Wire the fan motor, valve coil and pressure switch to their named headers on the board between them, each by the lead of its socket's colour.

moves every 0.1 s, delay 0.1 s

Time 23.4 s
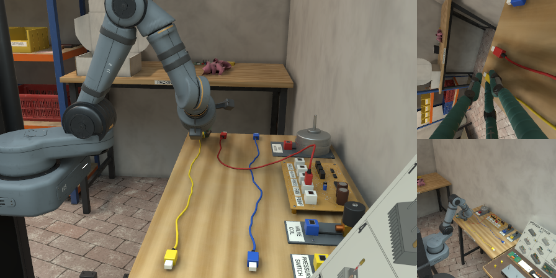C519 R496597538505559581585541466021e458506480

R501489497498498498500
R502478493495495496500
R504473487492492493500
R507473482490490491500
R510475476489489490500
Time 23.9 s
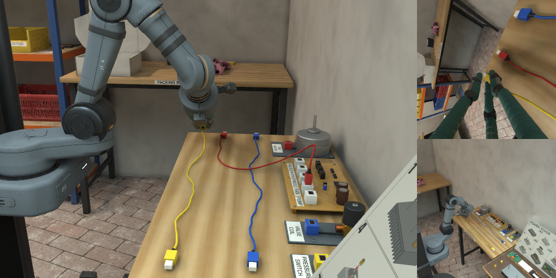C519 R497588534503566575590530470021e451503480

R511478473489489490500
R511482473489489491500
R512484472489489491500
R512486471489489490500
R513487470489489490500
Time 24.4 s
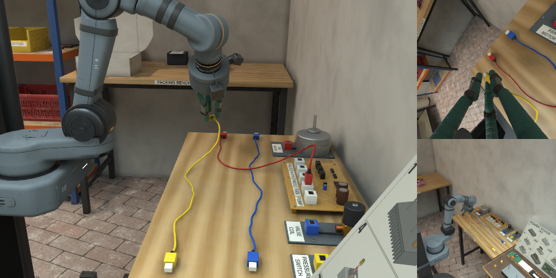C519 R504576517503581558599505487021e445501476

R513489470489490490500
R514490469488490490500
R514491469488489490500
R515492469489489490500
R516494470489489490500
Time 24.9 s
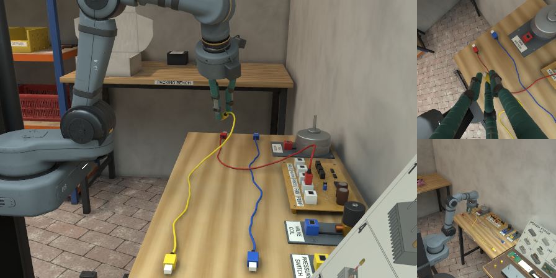C519 R512571500509591541599486509021e446501472

R516494469488490490500
R516495470488490490500
R517495469488490490500
R518497469489490490500
R519498469489489490500
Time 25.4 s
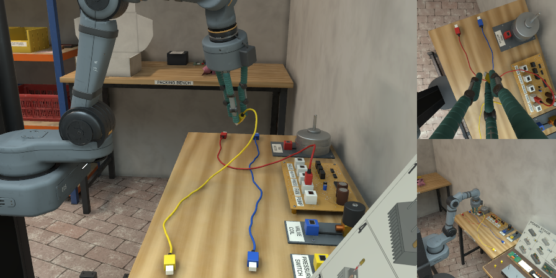C519 R521568483521595523591472532021e447501469

R520499470488489490500
R520501470488490489500
R521503471488490489500
R522503471488490490500
R523506473488490490500
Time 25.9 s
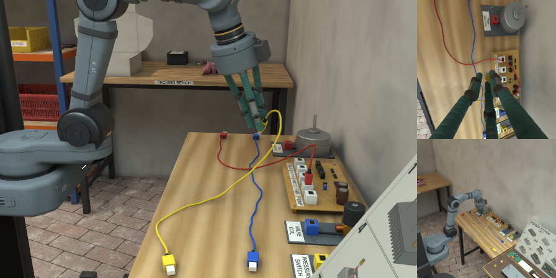C519 R531569468534594509577466554021e447501467

R525508474489490489500
R525511476489490489500
R526515479488490490500
R526519484488490490500
R523522488489490490500
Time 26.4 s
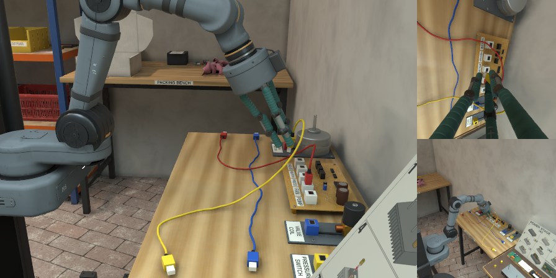C519 R545575455550587498558468575021e450502464

R517521493493493492500
R511517497496496495500
R505510500
hold
hold
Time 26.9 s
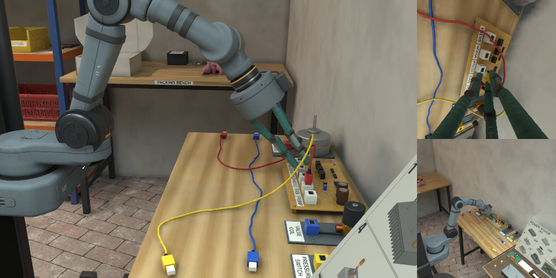C519 R552583453559581495547471583021e454503463

hold
R500503501
R501506502500499500500
R500507502
R500507501
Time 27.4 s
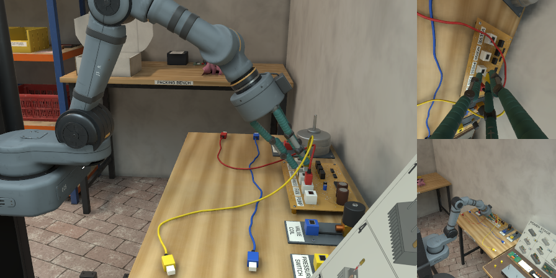C519 R553585453559581496547471583021e454503463

R500507500
R500507500
R500507500
R499508500
R500512500
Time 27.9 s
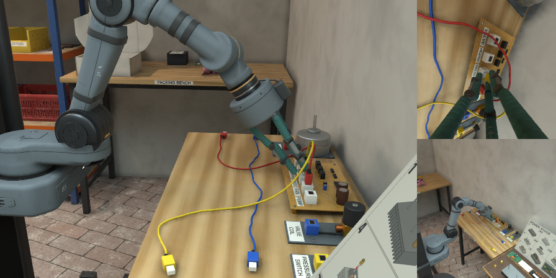C519 R552588454560580496546470584021e455504463

R500515500
R500515500
R500518500
R500518500
R500516500
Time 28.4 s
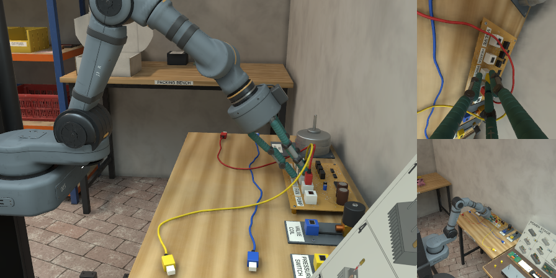C519 R553590454561579495545470584021e456504462

hold
hold
R500508500
R499504500
R499501500
R500500500
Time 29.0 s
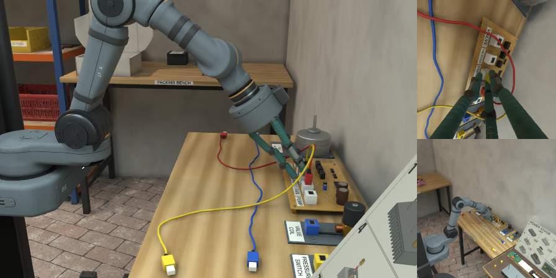C519 R553590454560580495546470584021e456504463

R500499500
hold
hold
R499499500500500500518
hold
hold
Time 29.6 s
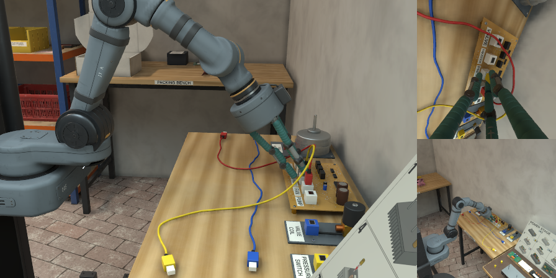C519 R553590454559581495546471584024e456504463

R500501500
hold
hold
hold
hold
R492489501501501501500
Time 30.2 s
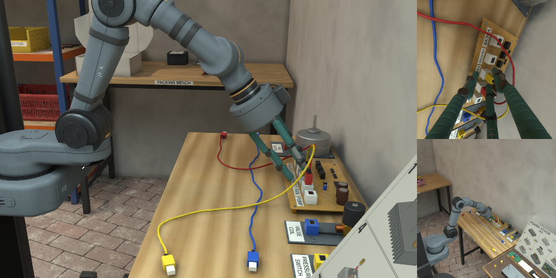C519 R552590454559581496547471584039e456504463

R484477502503503503500
R480471503507506505500
R481471505510509508500
R482472507512511510500
R482472509512511511500
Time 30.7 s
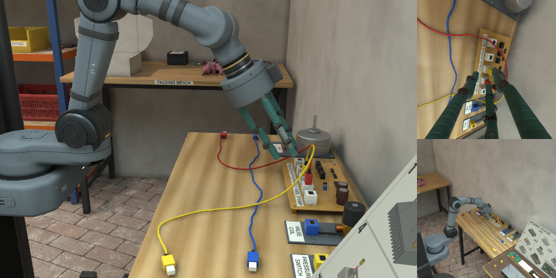C519 R543576456549587500560466572039e448502464

R483472512512511511500
R485473516512511510500
R487476521512511510500
R488479525512511511500
R491482528513511511500
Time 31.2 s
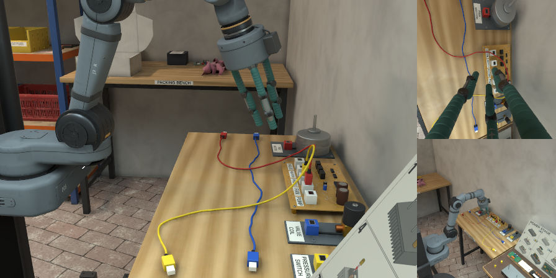C519 R535563463535593510578465552039e450502464

R493486530513511510500
R495489532512511510500
R497492534512511510500
R499496535512510510500
R500499534513510510500
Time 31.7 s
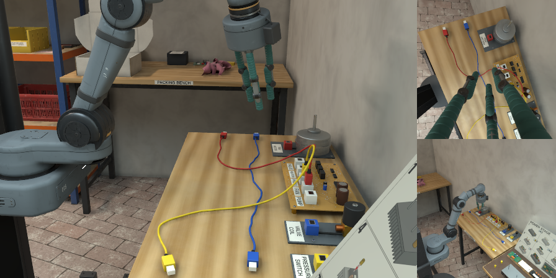C519 R532556480521594526592472526039e460505465

R501501533513511510500
R502503533512511510500
R502506533512511510500
R503509532512511509500
R504511531512511509500
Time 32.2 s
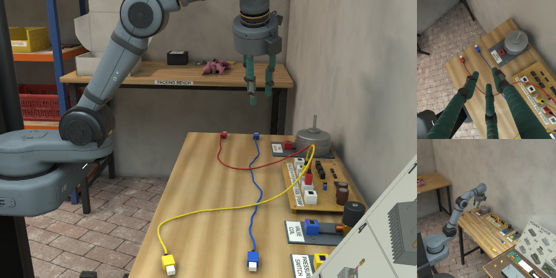C519 R533559500509589545599490499039e469510469

R504512530512511509500
R504515528512512509500
R504518527512512509500
R504520525512511509500
R505523523512511510500
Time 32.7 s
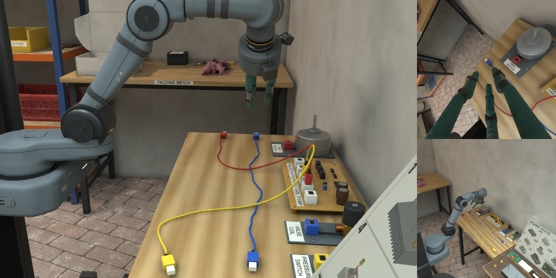C519 R535568516506578563597511478039e472512473

R504525520512511510500
R504528518512511509500
R503529514512512509500
R502531511511511509500
R502529507508509507500
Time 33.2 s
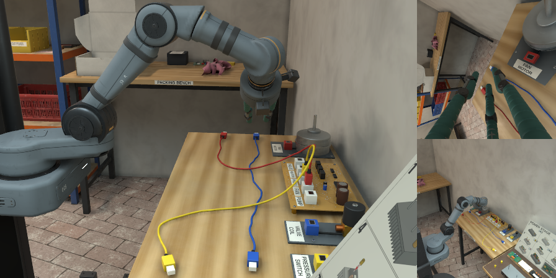C519 R536583525507563578587535464039e476516473

R502525505506506504500
R500515503503503502500
R500505501
hold
hold
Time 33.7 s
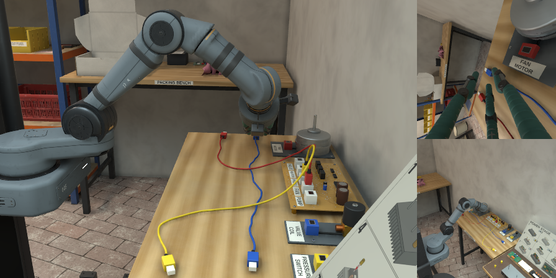C519 R537590527509558581583541461039e479519473

R500505506
R500510513
R500512516500499500500
R501511515499499500492
R501510513
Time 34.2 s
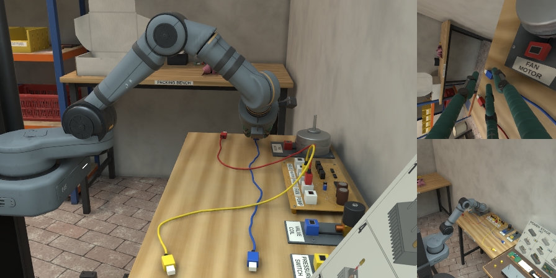C519 R537594532508559580583541462039e480520476

R500509511
R500505506
hold
R500502502500500500490
R500502502500500500490
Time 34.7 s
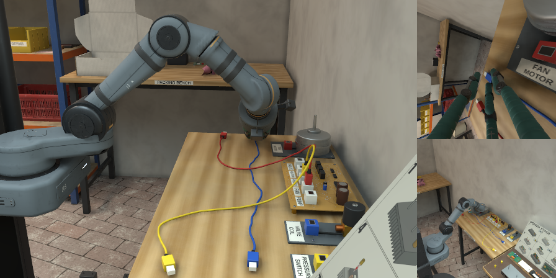C519 R537597535508559580583540462030e481522478

R501501502500500500484
hold
hold
hold
hold
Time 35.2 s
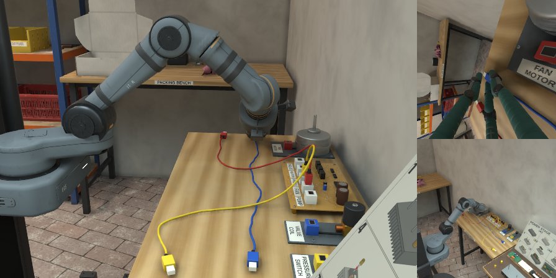C519 R537597536508559580583540462021e482522479

hold
hold
hold
R499490498498498498500
R499480496495495495500
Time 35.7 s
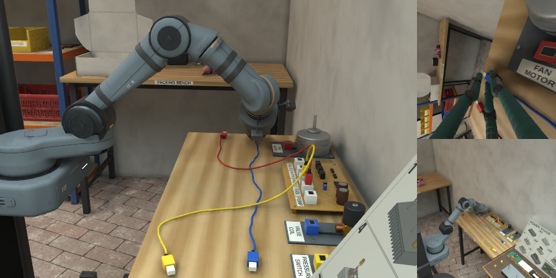C519 R537597536508559580583540462021e481522479

R498476493491492493500
R497477491489490491500
R497479488489489491500
R497480485489489491500
R498481483488489491500
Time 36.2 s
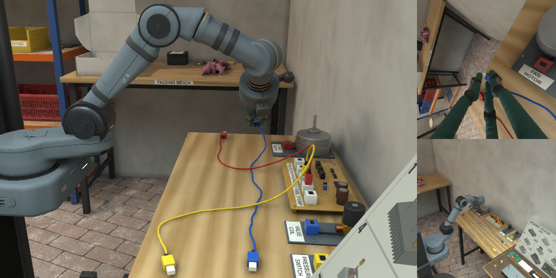C519 R536584531505572569594520471021e476516480

R498483482488489491500
R497485481489489491500
R497486479489489491500
R498487478489489490500
R499489479489489490500
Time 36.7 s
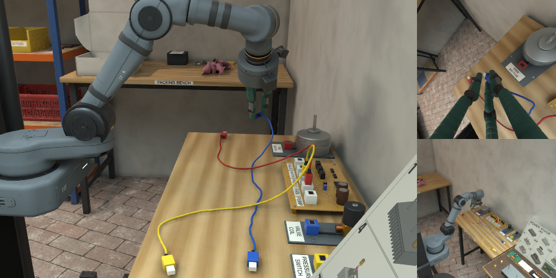C519 R535575520507584553599498489021e471512479

R499490478488490491500
R500490477488490491500
R500491477488489491500
R501493476488489491500
R502494476488490491500
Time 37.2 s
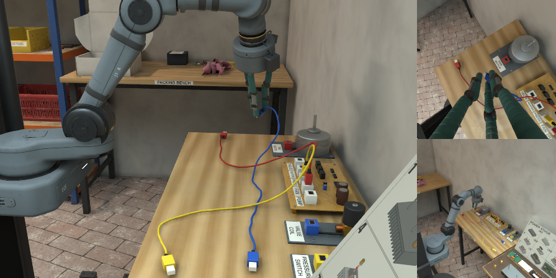C519 R535570506516593534597478514021e465508478

R503495476489490491500
R504496475488489490500
R505498475488489490500
R506499475488490491500
R507500476488490491500
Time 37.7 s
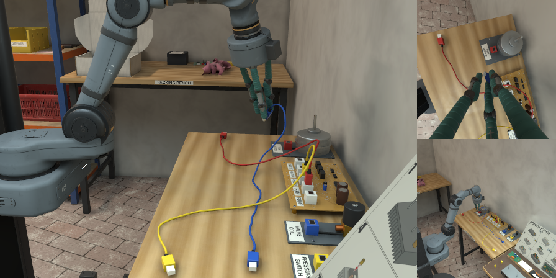C519 R537568494526594520587468536021e459505477

R510503476488489490500
R511505477488490490500
R513507478488490491500
R515509481489490491500
R516513484489490490500
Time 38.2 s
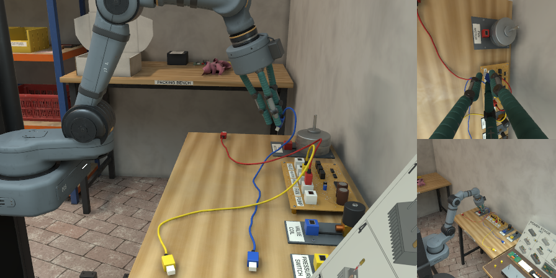C519 R543570481540591505571465560021e454503476

R516515487488490490500
R516517490488489490500
R516519493489490490500
R513519496492493492500
R509517499494495495500
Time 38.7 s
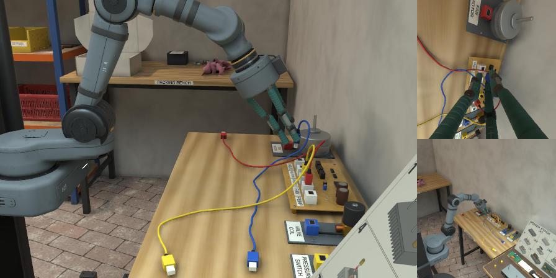C519 R552580475556583497552468579021e453503476

R505510500
hold
hold
hold
R500499504
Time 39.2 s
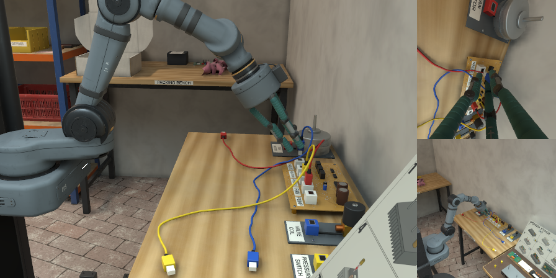C519 R554583475559581495548470582021e455504477

R499499508
R498501509
R498505507
R499508504
R499508500
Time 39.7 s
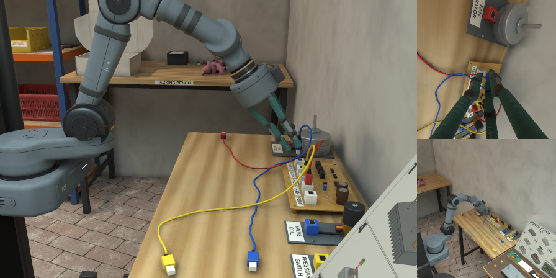C519 R553584479559581495548470582021e454504479

R499505496
R499502492
R499501490
R499500489
R499500490
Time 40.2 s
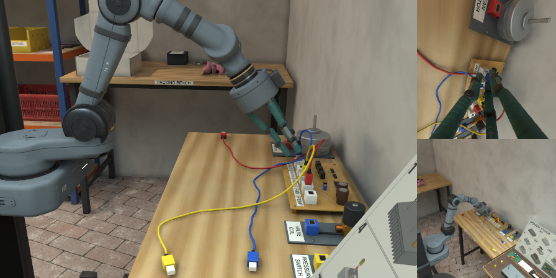C519 R553586475559581496548470582021e455504477

R500500491
R500500495
R501500499
R502499504
R503498507
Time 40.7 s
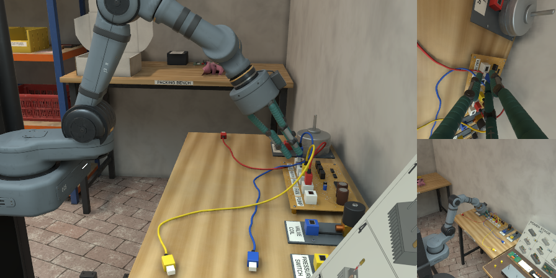C519 R553586473559581496548470582021e455504476

R503498507
R502498506
R501498504
hold
hold
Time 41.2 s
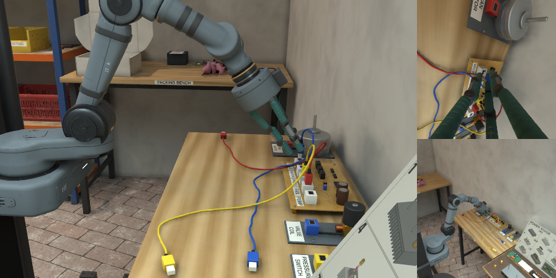C519 R554585476559581495548470582021e455504477

hold
R500502500500499499500
R501504500499498499500
R501505499
R500506500
R500508500
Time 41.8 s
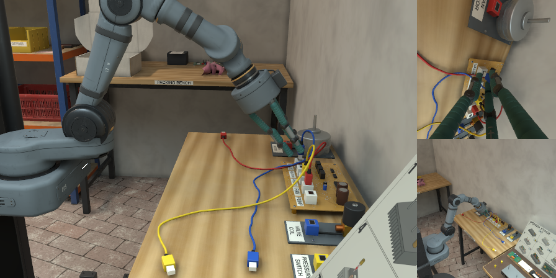C519 R554587475559580496547470583021e456504477

R500510500
R500512500
R500514500
R500516500
R500519500
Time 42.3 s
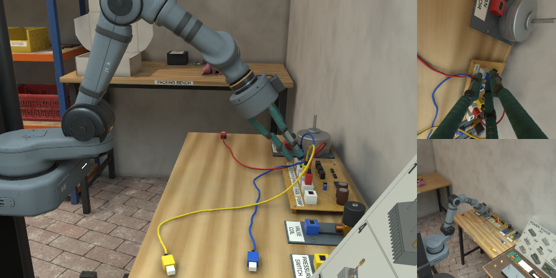C519 R554589475561579496546469583021e456504477

R501519500
hold
hold
R500509500
R500504500
